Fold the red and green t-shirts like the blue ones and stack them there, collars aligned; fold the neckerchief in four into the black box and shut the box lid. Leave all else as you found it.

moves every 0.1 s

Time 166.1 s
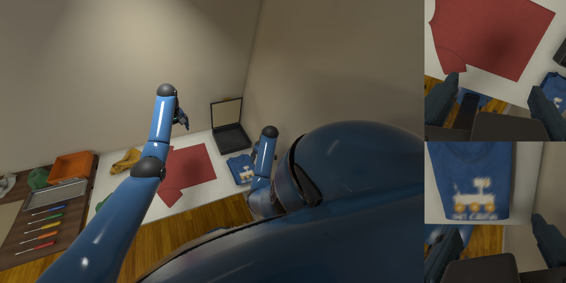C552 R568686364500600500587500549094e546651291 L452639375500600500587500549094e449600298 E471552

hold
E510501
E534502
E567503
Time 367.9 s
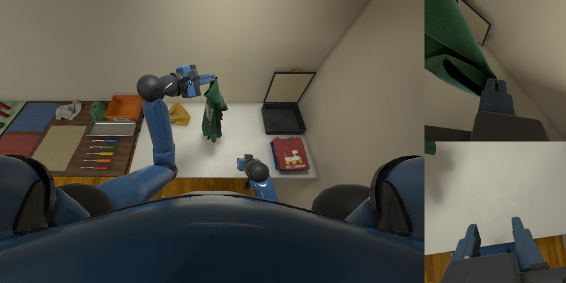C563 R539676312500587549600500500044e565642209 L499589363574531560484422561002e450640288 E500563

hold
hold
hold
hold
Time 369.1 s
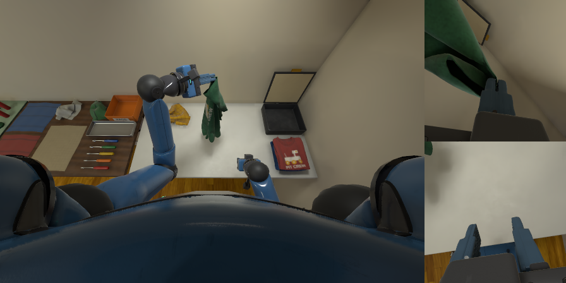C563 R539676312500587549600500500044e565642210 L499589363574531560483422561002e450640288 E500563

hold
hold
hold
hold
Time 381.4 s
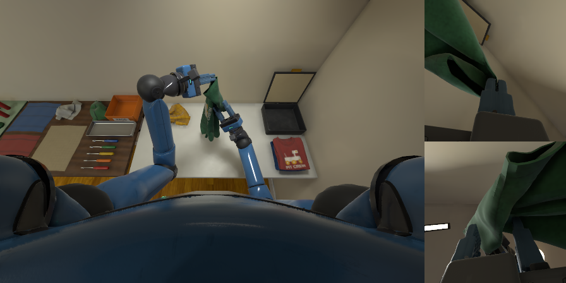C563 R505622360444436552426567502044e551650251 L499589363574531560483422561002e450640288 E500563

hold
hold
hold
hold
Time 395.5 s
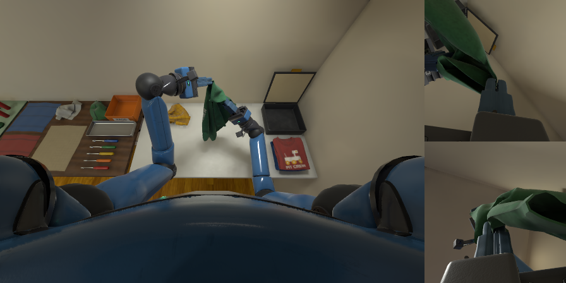C563 R510616360426442535450582529003e552649260 L495595364571540558489425565002e449639289 E500563

R504494500508500493500 L496504501498500502500
R504494500508501493500 L497504501
R503494499508501493500 L497505501499500502500
R504493499508501493500 L497505501499500502500
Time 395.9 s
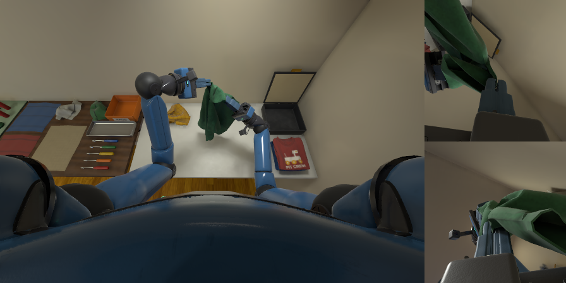C563 R511613360420447528459582539003e553648264 L494597365570543557491426567002e449639289 E500563

R504493500509501492500 L497504501498500502500
R504494500509501492500 L497504501498500502500
R504494500509501492500 L496504501499500502500
R504494500509501492500 L497505501499500502500
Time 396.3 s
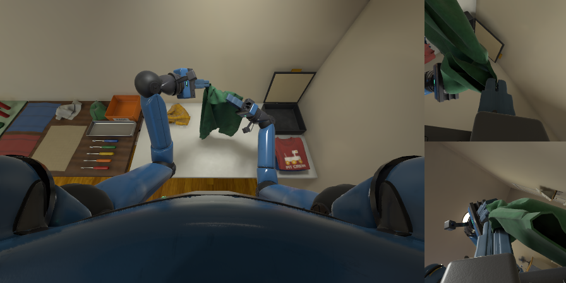C563 R513611360415453523470581551003e555648268 L492599365569546556493428569002e448639290 E500563

R504494500509502492500 L497504501
R503494500509502492500 L497504501499500501500
R503494500510501492500 L497504500498500502500
R504494500510501492500 L497503501
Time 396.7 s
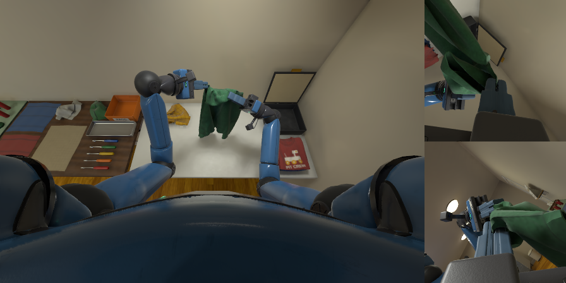C563 R515608361410461519481575563003e556646272 L491601366568549555495429570002e448639290 E500563

R504494500510501492500 L497503501499500501500
R503494500510501491500 L497503500499500501500
R503495499510502491500 L497503500499500502500
R503495499510502491500 L497503501
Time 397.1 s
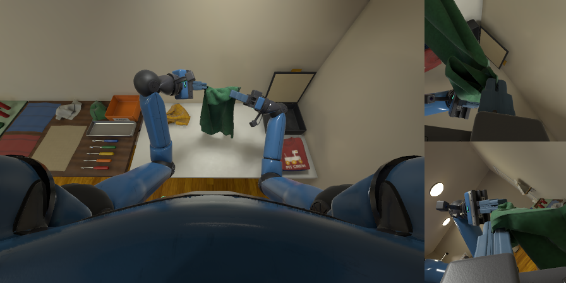C563 R516606360406471516492566574003e558645276 L490603366567552554497430571002e448639290 E500563

R502494500510501491500 L498502500499500501500
R502495500510501491500 L498502500
R502496500511502491500 L498502501
R502496500511502491500 L498501500
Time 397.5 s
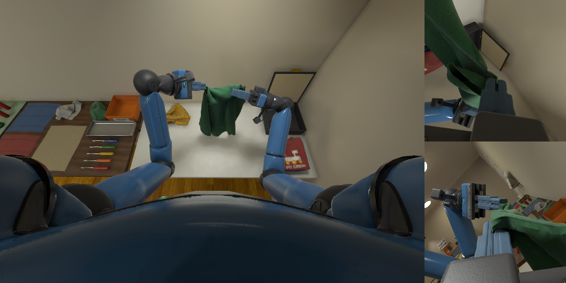C563 R517604361403482514502554584003e559644279 L489604367566553553497430572002e447639290 E500563

R502496500510502491500 L498500499499500501500
R502496500510502491500 L498500500499500501510
R501497500511502491500 L499500500500500500505
R501497500511502491500 L499500500500500500508
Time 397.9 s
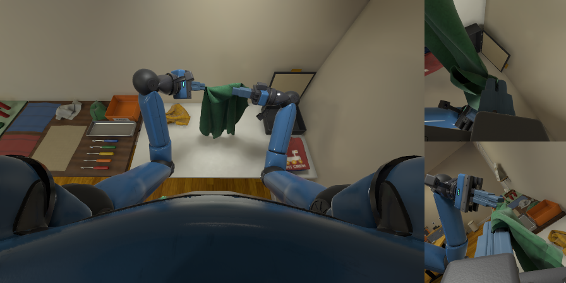C563 R518603361401493515512539592003e560642282 L488604367566553553498431572002e447638291 E500563

R501497500510502491500 L499500499
R501497500510502491500 L499500499500500500506
R501497500511502491500
R500497500511502491500 L499499499500500500505
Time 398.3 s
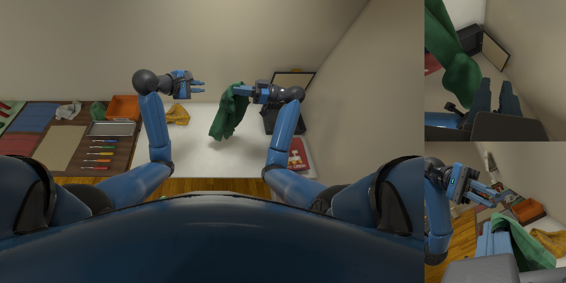C563 R519602361402504518519521596003e561641284 L488604367566554553498431572015e447639290 E500563

R500498500510502491500
R500498500510502491500 L499500499500500500505
R501498501510503490500 L499500499
R501497501510503490500 L499500499500500500505
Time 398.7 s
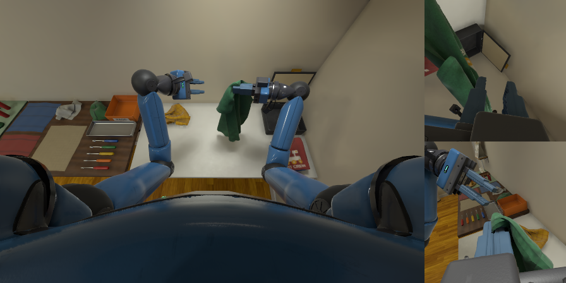C563 R519601361404515523524503597003e561641286 L487604366566554553498431573025e447639290 E500563

R500497500510503491500 L499499499
R500498500509502492500 L499499499
R500499500505501495500
R500499500502501498500
